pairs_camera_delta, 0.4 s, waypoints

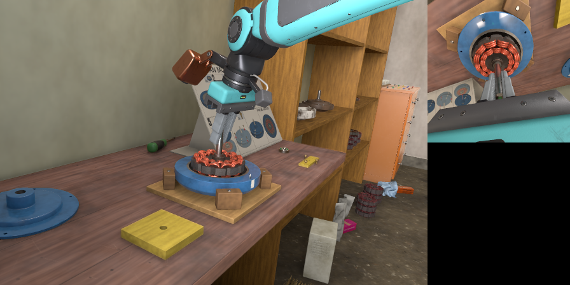R 11 -12 721, -29 85 45, -69 14 -71, 13. Camera 297, 7 -96 -26

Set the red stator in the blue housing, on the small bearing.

position x=-2 y=+19 z=+5 rotation rx=-0.1 ry=+0.0 rz=+0.0 grip=-13
